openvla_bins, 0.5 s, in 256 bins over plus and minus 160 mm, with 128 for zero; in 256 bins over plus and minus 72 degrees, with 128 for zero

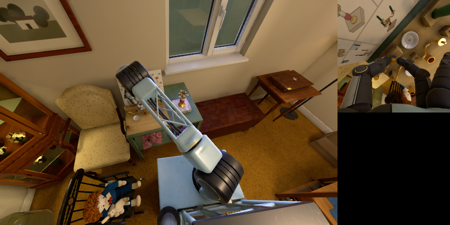R -328 -91 1135, 2 59 80, 83 44 -35, 16, tips 0 -21 176, 30 125 157, 0 18 178, -30 125 157. Base. Head -7 54. Camera 1741, 0 -58 -81

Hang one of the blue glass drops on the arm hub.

128 128 128 128 128 128 0 128 137 124 128 123 132 128 114 121 128 125 131 128 128 128 128 128
